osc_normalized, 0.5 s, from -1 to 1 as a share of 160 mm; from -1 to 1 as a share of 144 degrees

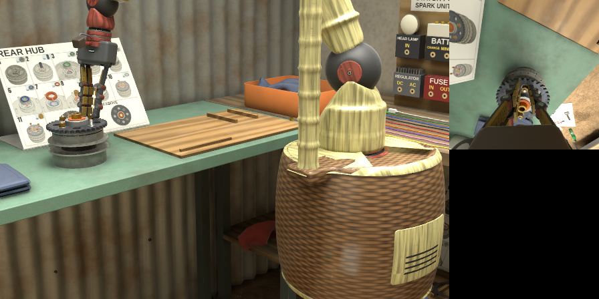R 532 444 964, -7 22 -97, -85 -53 -6, 19. Base. Camera -975 1070 1306, 79 -55 -27, -57 -82 -1

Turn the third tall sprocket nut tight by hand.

[-0.004, -0.001, -0.001, 0.000, -0.001, -0.001, 0.88, 0.000, 0.000, 0.000]
